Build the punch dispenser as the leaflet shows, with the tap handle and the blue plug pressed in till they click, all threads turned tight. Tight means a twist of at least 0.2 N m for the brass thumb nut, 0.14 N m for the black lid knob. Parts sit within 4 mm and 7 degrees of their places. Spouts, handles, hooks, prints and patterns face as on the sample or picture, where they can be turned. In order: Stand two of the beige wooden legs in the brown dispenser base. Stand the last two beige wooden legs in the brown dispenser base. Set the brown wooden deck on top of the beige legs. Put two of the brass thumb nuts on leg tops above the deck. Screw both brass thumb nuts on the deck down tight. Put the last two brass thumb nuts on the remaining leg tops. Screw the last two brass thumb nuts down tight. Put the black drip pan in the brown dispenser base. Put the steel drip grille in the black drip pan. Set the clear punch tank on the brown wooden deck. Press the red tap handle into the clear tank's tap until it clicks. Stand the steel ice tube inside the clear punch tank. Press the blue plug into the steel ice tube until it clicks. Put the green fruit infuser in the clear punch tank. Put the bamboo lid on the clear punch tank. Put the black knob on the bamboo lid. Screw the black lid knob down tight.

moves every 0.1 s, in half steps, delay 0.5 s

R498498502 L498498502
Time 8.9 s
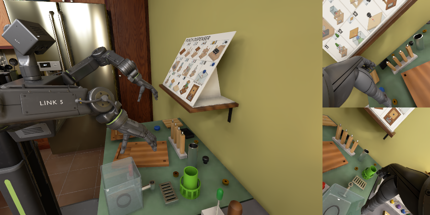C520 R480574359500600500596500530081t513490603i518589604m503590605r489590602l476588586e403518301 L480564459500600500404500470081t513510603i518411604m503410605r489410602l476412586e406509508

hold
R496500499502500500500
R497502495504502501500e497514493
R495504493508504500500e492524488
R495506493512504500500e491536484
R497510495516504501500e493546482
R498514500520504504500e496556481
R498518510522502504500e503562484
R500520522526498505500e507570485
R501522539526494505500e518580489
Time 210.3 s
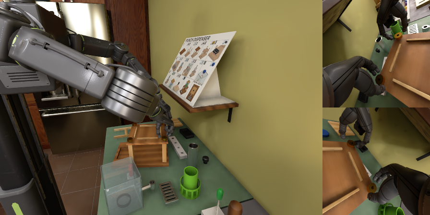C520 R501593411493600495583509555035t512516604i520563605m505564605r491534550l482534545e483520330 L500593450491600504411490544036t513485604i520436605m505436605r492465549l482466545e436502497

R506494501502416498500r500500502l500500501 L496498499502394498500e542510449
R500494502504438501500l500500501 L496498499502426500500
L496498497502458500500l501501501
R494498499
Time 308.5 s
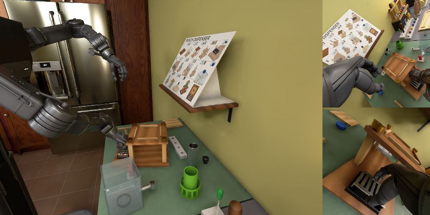C520 R449623428499600507600501504047t513508605i520568606m505568605r492534551l482534546e419544356 L445534453500600499403500522023t513478605i520443605m505443605r491466556l482468550e373468512

R498504498m500498500
Rt501504500
R500500498i500499500r500500501l500499501
R501500496502500500500
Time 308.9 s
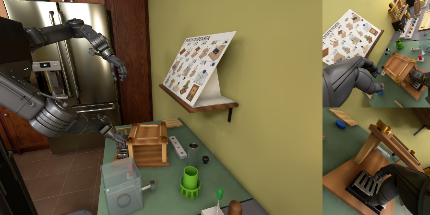C520 R448624428505600503600495503047t513508605i520568606m505568605r492534551l482534546e418545359 L445534453500600499403500522023t513478605i520443605m505443605r491466556l482468550e373468512

hold
R498500498r500500501
hold
Rm500499500
R498500498500500500500t500502500
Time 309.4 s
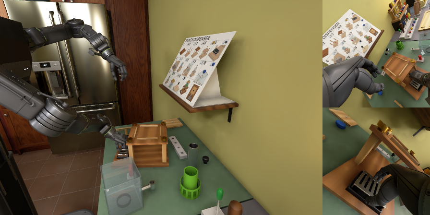C520 R448624428505600503600494503047t513508604i519568606m505568605r492534551l482534546e417545359 L445534453500600499403500522023t513478605i520443605m505443605r491466556l482468550e373468512

Rt501500500m500499500
Rt500499500i500501500m500501500
Rt500498500i500502500m500502500
Rt500497500i500503500m500503500
Rt500496500i500504500m500503500
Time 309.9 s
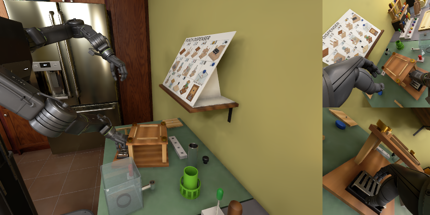C520 R448624428505600504600495503047t513508604i519568606m505567605r492534553l482533547e418545359 L445534453500600500403500522023t513478605i520443605m505443605r491466556l482468550e373468512

Rt500493500i500507500m500508500r500500501l500500501
Rt500493500r500500502
Rt500496501m500505500l500500501
Rt500501501l500500501
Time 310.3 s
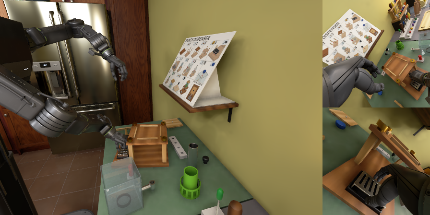C520 R448624428505600503600495503050t513507604i519569606m506569606r492534553l482533547e418545359 L445534453500600499403500522023t513478605i520443605m505443605r491466556l482468550e373468512

Rt500503500r500500501l500500501
Rl500500501
Rl501500501
hold
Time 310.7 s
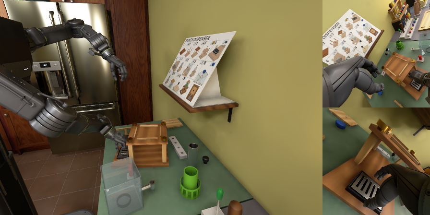C520 R448625428505600503600495503064t513500604i520576606m506576606r492534554l482533548e418545359 L445534453500600499403500522023t513478605i520443605m505443605r491466556l482468550e373468512

hold
R492480488500498500500t500503500i500499500m500498500l500500501
R484466475500494500500t500509500i500494500m500492500
R468462445500488502500t500513500i500490500m500488500
R453470418498480502500t500512500i500489500m500488500
R445472396497476504500t500511500i500489500m500488500e518478383
R446468386497474504500t500508500i500490500m500494500e517468377
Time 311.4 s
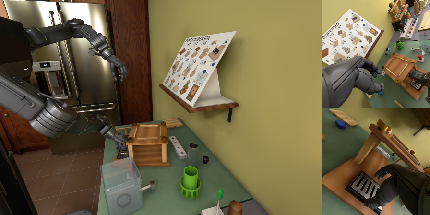C520 R448624428505600503600495503062t513502604i520576606m506577606r492534555l482533549e418545359 L445534453500600499403500522023t513478605i520443605m505443605r491466556l482468550e373468512

R466454388497476504500t499502500i500494500m500494500e519452377
R492438395497480504500t499502500i500496500e520438384
R522422408497484504500i500498499m500497499
R543412423497488504500t500504499i500497499m500497499r500500498l500500498
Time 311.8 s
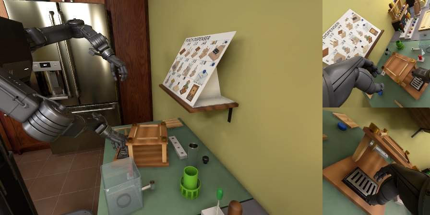C520 R444619421504600503599495509041t513513604i520568606m506566606r492534555l482533550e420544348 L445534453500600499403500522023t513478605i520443605m505443605r491466556l482468550e373468512

R561406438t501500500i500499500m500500499r500499500l501500500
R571404448498496502500t500501500i500501500m500501500r500500501
R576402455498498502500l500500501e516420448
R577402458498498502500e515418454
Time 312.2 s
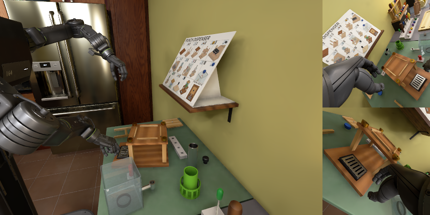C520 R438612403503600503597497523027t513519604i519558606m506558606r492534555l482533550e423537328 L445534453500600499403500522023t513478605i520443605m505443605r491466556l482468550e373468512

R577404458
R575408459
R564420465500498502500
R550436473
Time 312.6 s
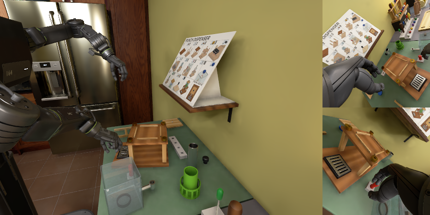C520 R447597391501600501596499528023t513521604i520557605m506557605r492534555l483533550e426525314 L445534453500600500403500522023t513478605i520443605m505443605r491466556l482468550e373468512

R530460483
R514480492498500500500
hold
hold
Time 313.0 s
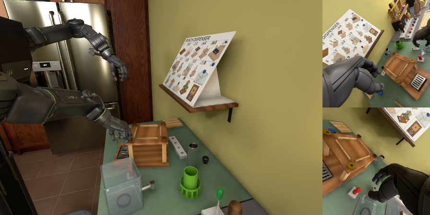C520 R460582384500600501596500529024t512521604i519558605m506557605r492534556l482533550e427512306 L445534453500600500403500522023t513478605i520443605m505443605r491466556l482468550e373468512

hold
hold
hold
hold
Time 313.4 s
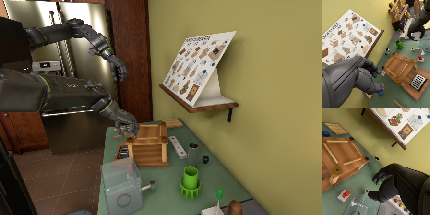C520 R467574381499600500595501530024t512521604i519558605m506557605r492534556l482533550e427507303 L445534452500600500403500522023t513478605i520443605m505443605r491466556l482468550e373468512

R496500501
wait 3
B501500500
B508500500
B519500500
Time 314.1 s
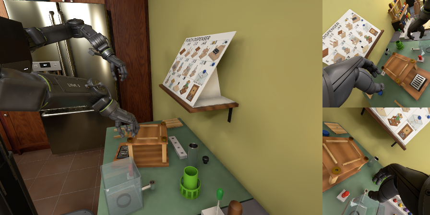C520 R467574381500600500595501530024t512521604i519558605m506557605r492534556l482533550e427507303 L445534452500600500403500522023t513478605i520443605m505443605r491466556l482468550e373468512

B529499500
B532499500
B528500500
B517500499
hold
